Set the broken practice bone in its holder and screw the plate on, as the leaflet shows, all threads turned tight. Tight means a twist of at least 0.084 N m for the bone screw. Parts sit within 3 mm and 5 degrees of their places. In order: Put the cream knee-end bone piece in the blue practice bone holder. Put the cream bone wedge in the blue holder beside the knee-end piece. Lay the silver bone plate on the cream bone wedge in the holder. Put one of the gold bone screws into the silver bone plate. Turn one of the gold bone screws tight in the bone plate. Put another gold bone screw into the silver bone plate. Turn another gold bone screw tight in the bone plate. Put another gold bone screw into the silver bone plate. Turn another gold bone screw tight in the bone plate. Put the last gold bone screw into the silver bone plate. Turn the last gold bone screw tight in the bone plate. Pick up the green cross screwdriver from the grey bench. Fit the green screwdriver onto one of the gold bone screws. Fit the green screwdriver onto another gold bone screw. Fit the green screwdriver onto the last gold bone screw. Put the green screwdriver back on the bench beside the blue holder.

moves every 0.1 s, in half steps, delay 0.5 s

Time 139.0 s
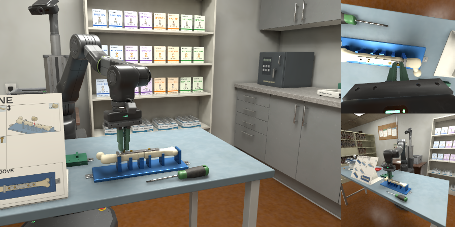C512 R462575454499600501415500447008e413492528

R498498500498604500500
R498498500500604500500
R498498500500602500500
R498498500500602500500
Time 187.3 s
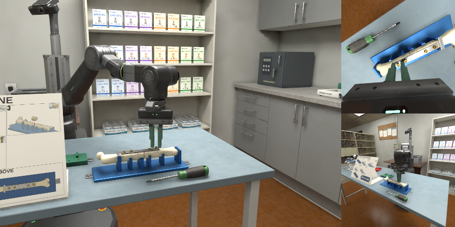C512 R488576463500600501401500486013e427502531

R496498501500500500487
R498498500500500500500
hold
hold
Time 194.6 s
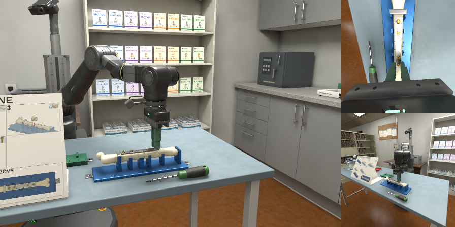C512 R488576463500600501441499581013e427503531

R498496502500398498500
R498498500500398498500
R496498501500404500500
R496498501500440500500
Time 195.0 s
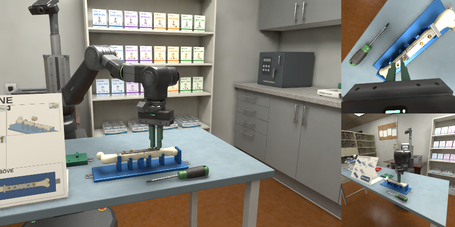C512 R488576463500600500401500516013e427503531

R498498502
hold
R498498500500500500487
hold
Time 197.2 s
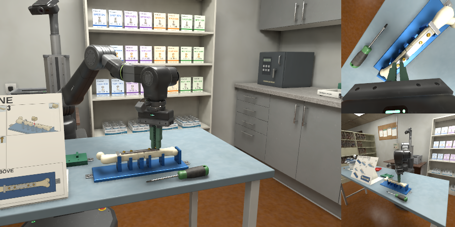C512 R488576463500600500418500557008e427502531

R498498500500604500500
R498498500502604500500
R498498500502602500500
R496498501500602500500
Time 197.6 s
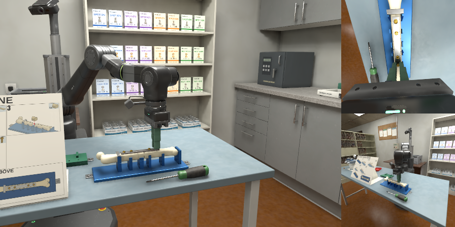C512 R488576463501600500481500598008e427502531

R496498501500604500500
R496498501500604500500
R498498500500602500500
R498498500500602500500
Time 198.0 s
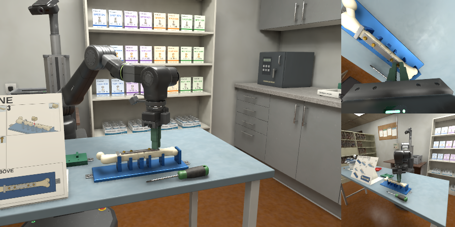C512 R488576463500600500548500588008e427503531

R498498500500604500500
R496498501500604500500
R496498501500602500500
R496498501500602500500
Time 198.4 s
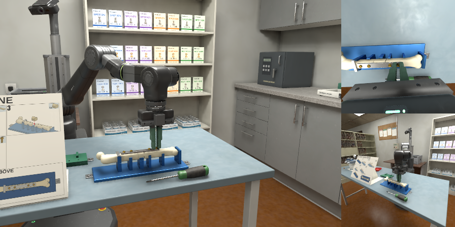C512 R488576463500600500598500519008e427503531

R496498501500604500500
R496498501500604500500
R496498501500602500500
R496498501500602500500
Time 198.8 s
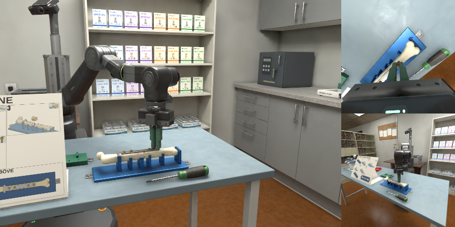C512 R488576463500600500588500453008e427503531

R496498501500604500500
R496498501500596500510
R496498501500560500505
hold
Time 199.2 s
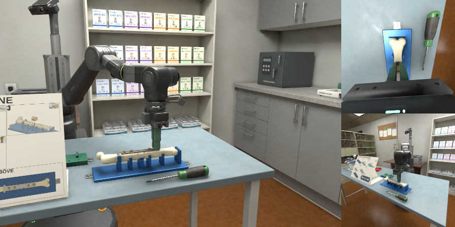C512 R488577463500600501520501402008e427503531

hold
hold
R498498502
hold
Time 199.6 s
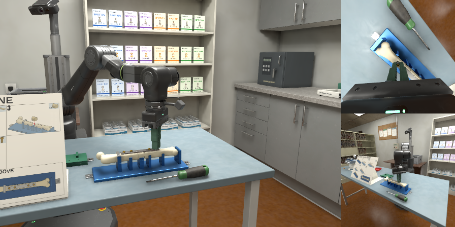C512 R488577463500600501459501409008e427503531

hold
hold
R498498500500458500500
R498498500500416500500
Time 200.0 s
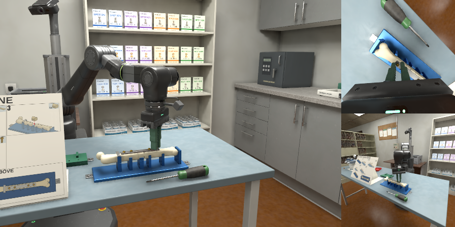C512 R487577463500600501456501410013e427503531

R498498502500400498500
R498496502500400498500
R496496501498400500500
R496498501498400500500
R498498502500400500500
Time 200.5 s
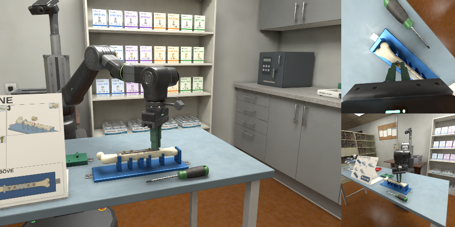C512 R488577463500600501477501403013e427503531

R498498500500400500500
R498500500500400500500
R496498501500400500500
R497498503500400500500
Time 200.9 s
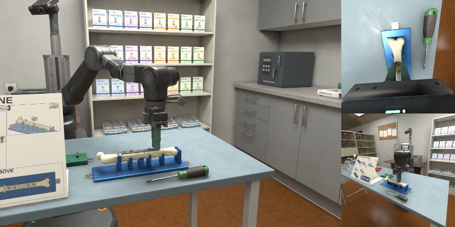C512 R488577463500600500550500413013e427502531

R498498500500398498500
R498498500500398500500
R496496501500400500500
R498498502500400500500
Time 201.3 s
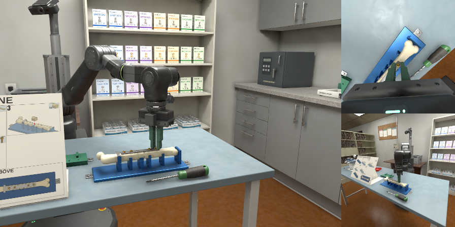C512 R488577463500600500593500463013e427503531

R498498500500400500500
R498498502500400500500
R496498501500406500500
R496498501500442500500
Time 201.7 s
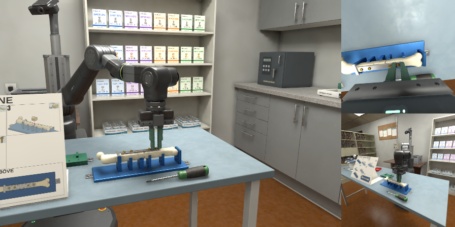C512 R488577463500600500589500546013e427503531

R498498500500480500500
hold
R498498502500500498488
hold
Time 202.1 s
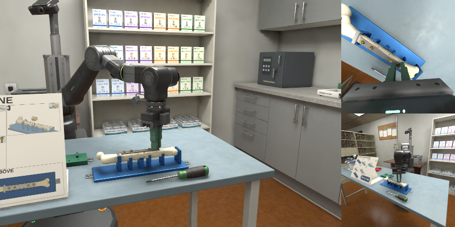C512 R488577463500600500533500594013e427503531

hold
hold
hold
hold
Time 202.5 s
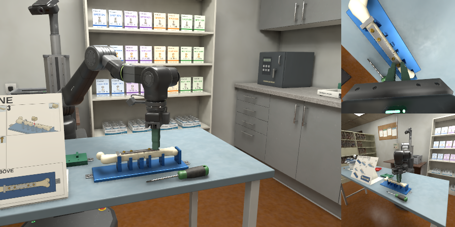C512 R488577463500600501516500599013e427503531

hold
hold
R496498501500542500500
R496498501500586500500
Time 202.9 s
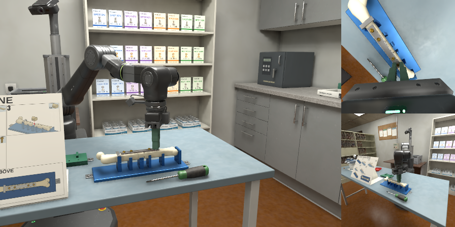C512 R488577463500600500516500599008e427503531

R496498501500600500500
R496498501500600502500
R498498500500600502500
R498498500500600500500
R498498500500600498500
R496498501500600500500
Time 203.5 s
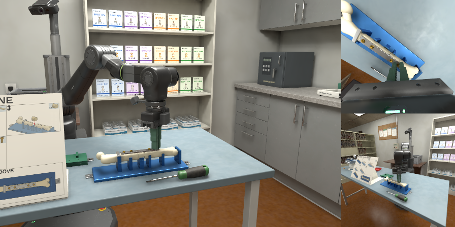C512 R488577463501600500562500578008e427502531

R496498501500600500500
R496498501500600500500
R496496501500602500500
R498496500500602500500
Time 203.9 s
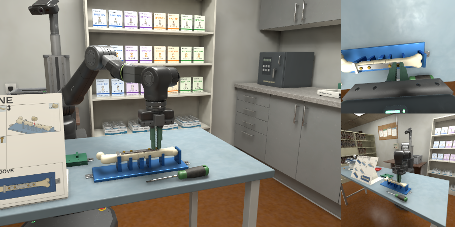C512 R488577463500600500599500514008e427503531

R498496500500600500500
R498496500500600500500
R496496501500600500500
R498496502500600500500
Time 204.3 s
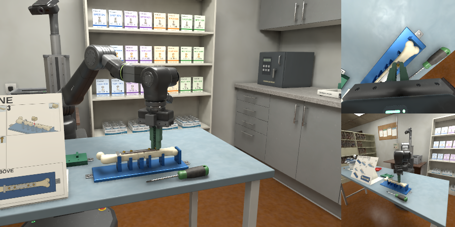C512 R488577463500600500587500450008e427502531

R498496502500602500500
R498496500500594500510
R498496500500558500505
R498496500500522500500
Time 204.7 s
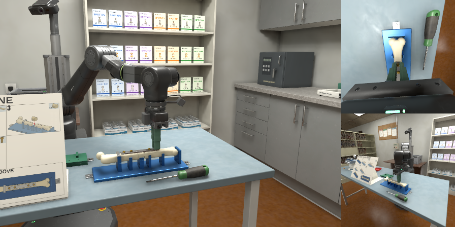C512 R488577463500600500519500402008e427503531

hold
hold
hold
hold
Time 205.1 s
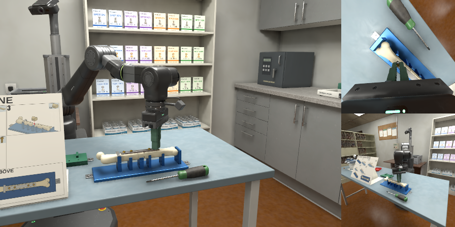C512 R488577463500600501458500409008e427503531

hold
R497482503
R497466503500500498517
R496458501
R498462500500500500538
R498468500
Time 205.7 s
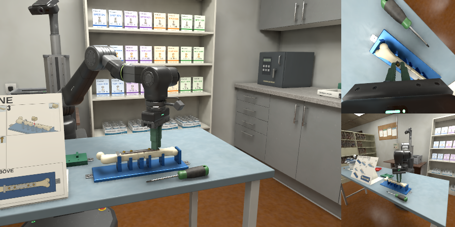C512 R488576463500600501456500410013e427503531

R498474500500500500540
R496480501500500500537
R498484500
hold
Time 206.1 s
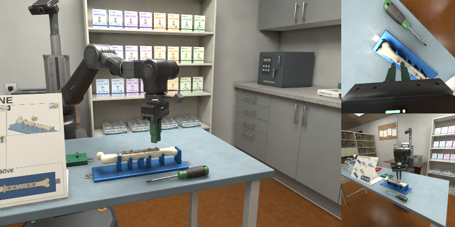C512 R488569463500600500456501410013e426501532

hold
R497498503
hold
hold
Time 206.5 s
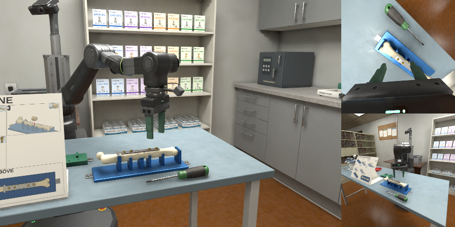C512 R488565462500600500456500410067e426501532

B500504500
B499510500
B499516500
B498523500
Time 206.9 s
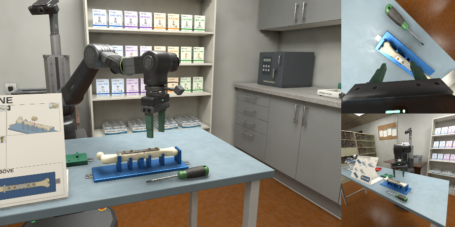C512 R488564463500600500456500410067e426501532

B498530500
B497536500
B497541500
B496546500
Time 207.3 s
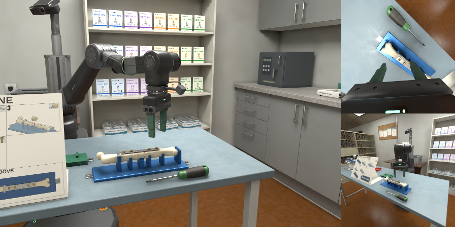C512 R491564464500600500456501410067e429501534

B496551500
B496556500
B495560500
B495563500
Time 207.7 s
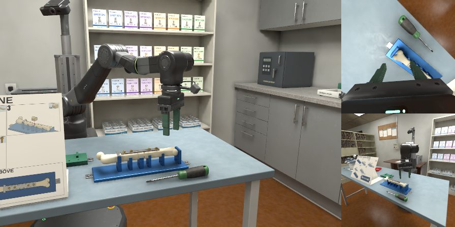C512 R505564471500600500456501410067e443501540

B495566500
B495569500
B494570500
B494571501
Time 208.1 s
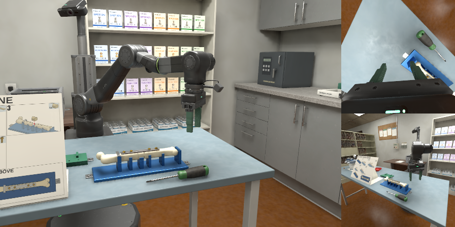C512 R527564481500600501456501410067e465501550

B494572501
B495572500
B495571500
B494569500
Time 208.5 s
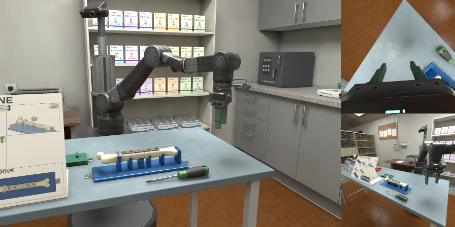C512 R554565494500600500456500410067e492501563

B494566500
B495564500
B496561500
B496557500
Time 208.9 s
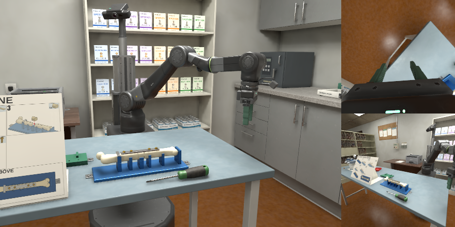C512 R579564506500600500456500410067e514501573

B496552500
B496548500
B496543500
B497537500
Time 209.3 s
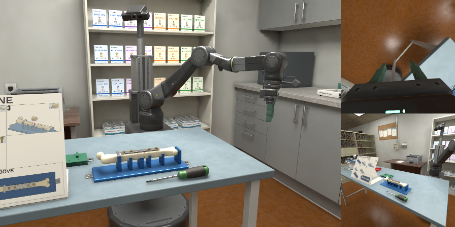C512 R606564518500600500456500410067e541501586

B498530500
B498524500
B499518500
B499512500
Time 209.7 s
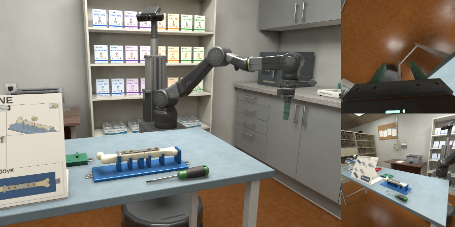C512 R628564529500600500456500410067e566501598

hold
B501496500
B504486500
B507476500
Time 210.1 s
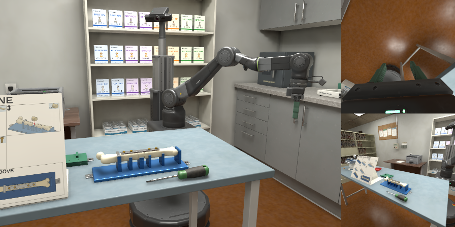C512 R638565533500600500456500410067e575501602

B509466500
B511457500
B513450499
B515445499
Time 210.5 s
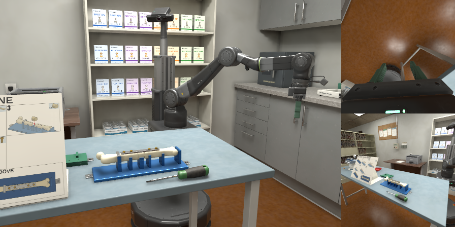C512 R638564533500600500456500410067e576501602

B516440499
B517437500
B517436500
B517437499
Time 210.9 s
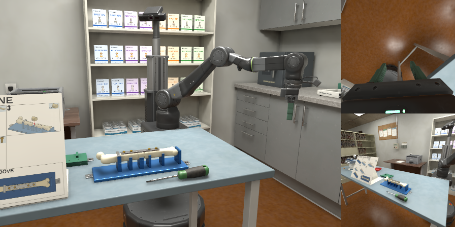C512 R625564524500600500456500410067e565501595

B516439499
B515443499
B514449500
B512456500
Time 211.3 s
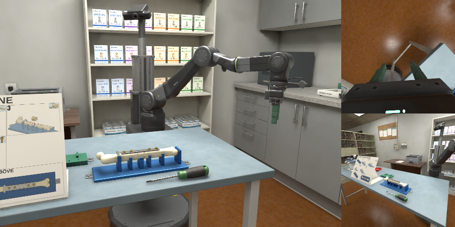C512 R599564505500600500456501410067e537501575

B509464500
B507473499
B505483499
hold
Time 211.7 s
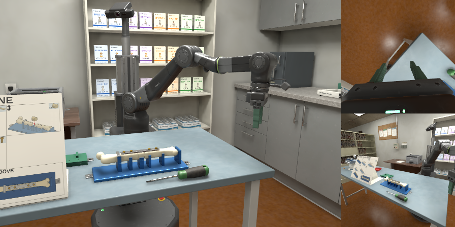C512 R577564490500600501456501410067e516501559

hold
hold
hold
hold
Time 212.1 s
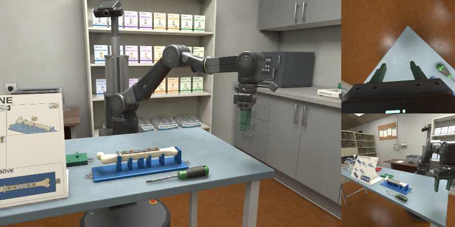C512 R566564482500600501455501411067e505501552

R481498486500492500500
R461498469500484502500
R441500453501476504500
R430502441501468506500
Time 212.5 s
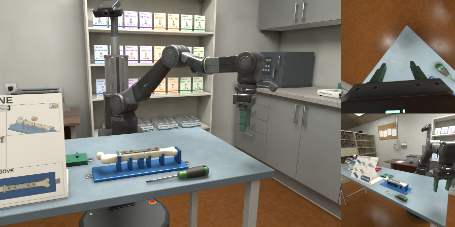C512 R567564482500600500455500410067e506501552

R421506435502464512500
R412512433504462518500
R410520433503462526500
R411524435501464533500
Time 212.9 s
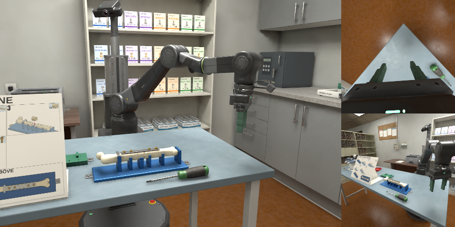C512 R560565476498600501466500406067e503501548

R420530443500466537500
R430532451498470537500
R441538461494474538500
R448540468491476537500
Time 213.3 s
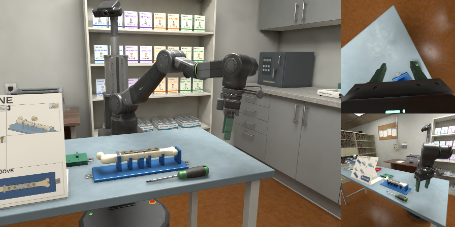C512 R541567461485599501493500400067e500509538

R461540480492478530500
R475532487495484524500
R487516497497492513500
hold
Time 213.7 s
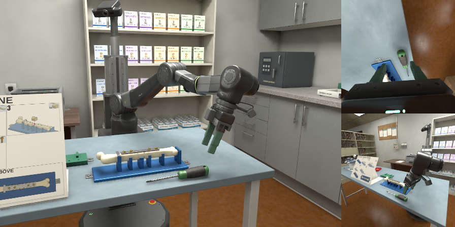C512 R526575449459591493516500401067e502521532

hold
hold
R498500500
hold
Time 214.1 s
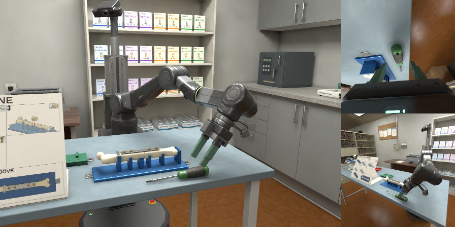C512 R520582446445582485528501404067e503523532

R498500500500498500500
R498504502
R498508502498496500500
R498510500
